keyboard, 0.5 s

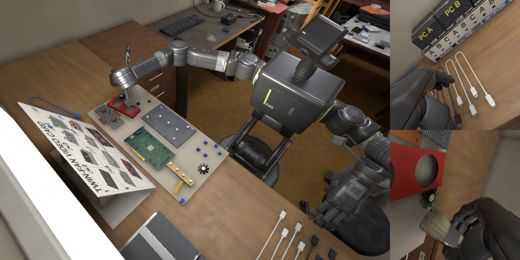R -282 651 746, 21 59 78, -97 22 10, 33, tips 15 23 124, 21 71 125, 4 70 125, -13 65 121, -28 68 109. L 436 573 160, 0 100 0, 66 0 75, 96, tips 15 12 123, 21 -106 124, 4 -106 125, -13 -107 122, -28 -104 102. Base. Camera 1531, 7 81 58, 100 -9 0

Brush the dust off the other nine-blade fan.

R> d11 r11 s3 i1 e1 j6 x15
